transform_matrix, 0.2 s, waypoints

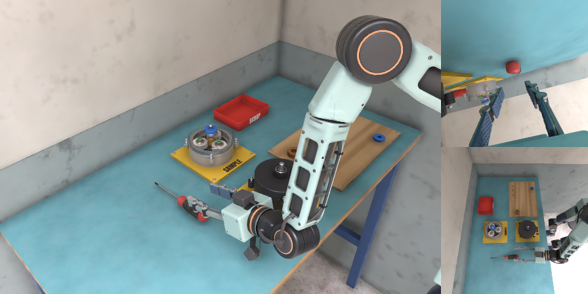R 579 269 932, 95 -8 -32, 9 100 2, 56. Base. Camera 83 720 1583, 56 -57 -60, -72 -70 -1
matrix: -0.313 0.089 0.946 0.579 0.049 0.996 -0.077 0.269 -0.948 0.023 -0.316 0.932; gripper: 0.056
base: 0.000 0.000 0.000

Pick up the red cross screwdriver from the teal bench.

matrix: -0.300 0.017 0.954 0.573 0.008 1.000 -0.016 0.285 -0.954 0.003 -0.300 0.920
